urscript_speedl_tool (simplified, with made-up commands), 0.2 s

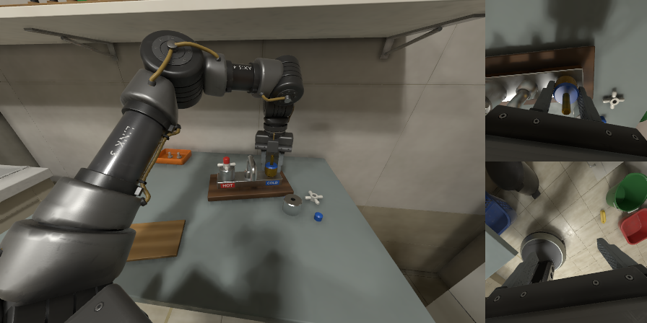R 502 249 18, 0 100 0, 86 0 -51, 110. L 97 288 469, 1 100 0, 97 -1 -23, 41. Base. Head 31 29. Camera 367, 0 49 87, 100 0 0

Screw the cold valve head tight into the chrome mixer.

right: speedl(in_tool([0.000, 0.000, 0.000, 0.00, 0.00, 0.00]), a=5)
right: rq_move(0)
left: speedl(in_tool([0.000, 0.000, 0.000, -0.01, -0.01, 2.05]), a=5)
left: rq_move(190)
set_base([0.000, 0.000, 0.00])
set_head([0.00, 0.00])
